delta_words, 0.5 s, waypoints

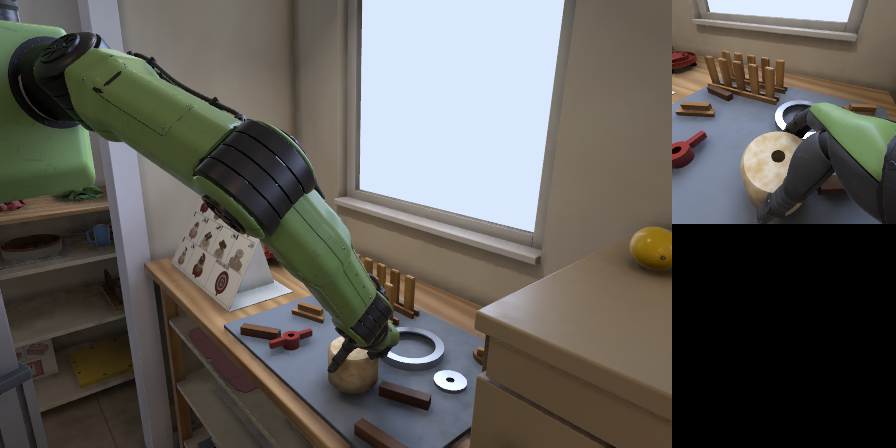R 37 463 713, -34 87 36, 73 0 69, 92, tips 15 -10 124, 24 98 125, 6 96 125, -10 41 65. Camera 529, 0 28 96, 100 0 0

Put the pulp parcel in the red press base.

R left 2 tipaway 0 close 21t501537501i499482502m500484499r500500496
